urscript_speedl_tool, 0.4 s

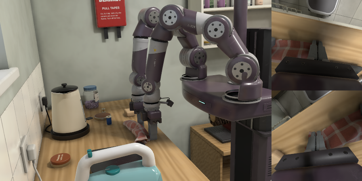R -6 463 1159, 1 100 1, -5 1 -100, 6. L 42 464 1026, -1 100 0, 27 1 -96, 7. Base. Camera 478, -2 25 97, 100 7 0

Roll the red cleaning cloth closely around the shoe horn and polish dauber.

speedl(in_tool([0.011, -0.036, -0.041, 0.00, 0.00, -0.31]), a=5) # right
rq_move(254) # right
speedl(in_tool([0.022, -0.007, -0.034, 0.00, 0.00, 0.00]), a=5) # left
rq_move(253) # left
set_base([0.000, 0.000, 0.000])
